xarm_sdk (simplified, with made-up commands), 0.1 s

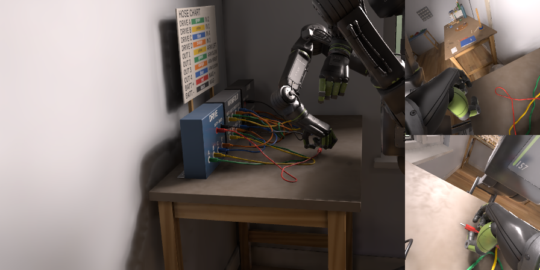R 288 -107 9, -1 -19 -98, -100 5 1, 13, tips 17 27 106, 18 67 108, 7 44 74, -10 40 66, -22 39 59. L 261 122 217, 24 0 -97, 1 -100 0, 13, tips 18 -27 107, 17 -67 107, 6 -43 74, -10 -40 66, -21 -39 60. Base. Camera 137 1486 504, 32 -91 -26, -95 -31 -7
right.set_servo_cartesian([287.8, -107.2, 8.9, 179.7, -11.0, -92.8])
right.set_gripper_position(116)
right.move_thumb(17.0, 27.2, 106.0)
right.move_index(17.6, 66.9, 107.6)
right.move_middle(6.5, 43.6, 74.4)
right.move_ring(-10.1, 40.2, 65.7)
right.move_little(-21.6, 39.4, 59.3)
left.set_servo_cartesian([261.0, 122.0, 216.5, 179.9, -13.7, 0.6])
left.set_gripper_position(117)
left.move_thumb(17.6, -27.2, 106.5)
left.move_index(17.3, -67.5, 107.5)
left.move_middle(6.4, -43.3, 74.2)
left.move_ring(-9.9, -40.0, 65.8)
left.move_little(-21.1, -38.9, 59.6)
base.move(0.0, 0.0, 0.0)

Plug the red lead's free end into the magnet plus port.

right.set_servo_cartesian([288.0, -107.8, -0.8, 179.8, -11.0, -92.8])
right.set_gripper_position(115)
right.move_thumb(16.9, 27.1, 106.1)
right.move_index(17.6, 67.0, 107.6)
right.move_middle(6.5, 43.7, 73.7)
right.move_ring(-10.2, 40.1, 65.6)
right.move_little(-21.3, 39.4, 59.1)
left.set_servo_cartesian([260.9, 122.2, 216.5, 179.9, -13.7, 0.6])
left.set_gripper_position(116)
left.move_thumb(17.3, -26.8, 106.2)
left.move_index(17.4, -68.0, 107.4)
left.move_middle(6.4, -43.5, 73.6)
left.move_ring(-9.9, -40.2, 65.3)
left.move_little(-20.9, -38.8, 59.7)
